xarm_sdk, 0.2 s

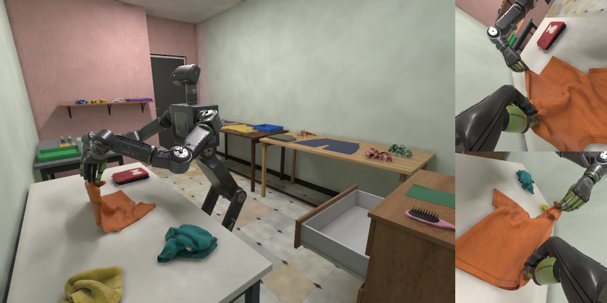R 570 -177 930, 27 0 -96, 0 100 0, 0, tips 16 40 125, 21 52 126, 5 49 126, -13 47 121, -28 49 110. L 569 106 1001, 27 1 -96, 1 100 1, 0, tips 14 -38 125, 21 -52 126, 5 -53 127, -13 -47 121, -28 -49 110. Base. Camera 664 1154 1370, -59 -76 -27, -79 61 -2
right.set_servo_cartesian([569.6, -176.6, 929.5, 179.9, 15.6, 179.7])
right.set_gripper_position(0)
right.move_thumb(15.7, 39.9, 124.7)
right.move_index(20.8, 52.2, 126.0)
right.move_middle(5.1, 48.8, 126.0)
right.move_ring(-12.5, 47.1, 121.2)
right.move_little(-27.9, 48.9, 109.5)
left.set_servo_cartesian([569.3, 105.7, 1000.8, 179.5, 15.5, 179.5])
left.set_gripper_position(0)
left.move_thumb(14.4, -38.2, 125.5)
left.move_index(20.9, -52.5, 126.1)
left.move_middle(4.5, -53.1, 127.1)
left.move_ring(-12.6, -47.1, 121.3)
left.move_little(-28.0, -49.0, 109.5)
base.move(0.0, 0.0, 0.0)

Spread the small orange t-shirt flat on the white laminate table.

right.set_servo_cartesian([577.6, -176.2, 924.5, 179.5, 16.8, 178.9])
right.move_thumb(20.5, 79.5, 102.5)
right.move_index(19.1, 29.2, 114.7)
right.move_middle(5.1, 37.0, 118.7)
right.move_ring(-12.5, 47.3, 121.6)
right.move_little(-27.8, 48.9, 109.5)
left.set_servo_cartesian([576.6, 107.1, 995.5, 179.9, 16.8, 180.1])
left.move_thumb(20.4, -81.1, 101.7)
left.move_index(19.0, -29.1, 114.2)
left.move_middle(4.8, -38.3, 119.4)
left.move_ring(-12.6, -47.2, 121.6)
left.move_little(-27.9, -49.6, 109.5)
base.move(-0.2, 0.0, 0.0)
